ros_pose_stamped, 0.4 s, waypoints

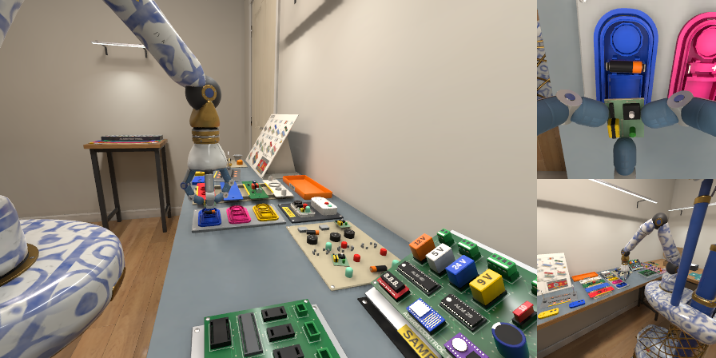R 375 217 53, 1 1 -100, 89 -46 1, 27, tips 0 -24 132, 19 10 132, -18 9 132. Base. Camera 378 -347 265, 23 94 -26, 97 -24 2
pose: {position: {x: 0.3747, y: 0.2165, z: 0.0527}, orientation: {x: 0.854, y: 0.521, z: 0.006, w: 0.000}}
gripper: {position: 0.0272}
thumb: {thumb_x: 0.0000, thumb_y: -0.0236, thumb_z: 0.1323}
index: {index_x: 0.0187, index_y: 0.0100, index_z: 0.1317}
middle: {middle_x: -0.0180, middle_y: 0.0089, middle_z: 0.1317}
base: {forward: 0.0000, left: 0.0000, turn_left: 0.000}

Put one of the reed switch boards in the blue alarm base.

pose: {position: {x: 0.3726, y: 0.2171, z: 0.0479}, orientation: {x: 0.860, y: 0.511, z: 0.003, w: -0.001}}
gripper: {position: 0.0121}
thumb: {thumb_x: 0.0000, thumb_y: -0.0222, thumb_z: 0.1316}
index: {index_x: 0.0172, index_y: 0.0074, index_z: 0.1302}
middle: {middle_x: -0.0167, middle_y: 0.0079, middle_z: 0.1309}
base: {forward: 0.0002, left: -0.0001, turn_left: 0.000}
